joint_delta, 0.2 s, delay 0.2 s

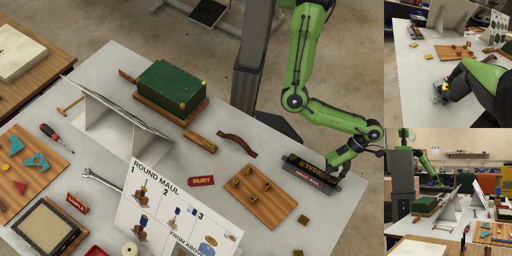R joints -2 32 86 -111 158, 303 -488 868, 13 -31 -94, -93 -38 0, 9, tips 16 30 124, 16 63 125, 7 45 63, -10 43 55. Torso joints 848. Base. Camera 15 -1294 2150, -18 56 -81, 96 29 -1

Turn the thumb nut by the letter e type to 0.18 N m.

R413539588600254505t500496500i500504500m500500500r500500500 B500500500
